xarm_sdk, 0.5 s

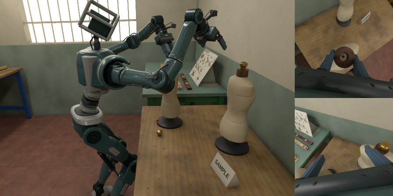R 467 -479 515, 75 14 -64, 18 -98 0, 110. L 390 -229 450, 13 -49 -86, -96 -26 1, 48. Base. Camera -302 -1218 651, 44 82 -37, 88 -48 -2
right.set_servo_cartesian([467.0, -478.7, 514.8, -179.7, -49.9, 10.0])
right.set_gripper_position(850)
left.set_servo_cartesian([389.7, -228.8, 449.6, 179.5, -30.2, -74.5])
left.set_gripper_position(369)
base.move(0.0, 0.0, 0.0)

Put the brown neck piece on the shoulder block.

right.set_servo_cartesian([467.0, -478.6, 514.8, -179.7, -49.9, 10.0])
left.set_servo_cartesian([389.6, -228.9, 438.5, 179.5, -30.2, -74.5])
left.set_gripper_position(292)
base.move(-0.1, -0.1, 0.0)
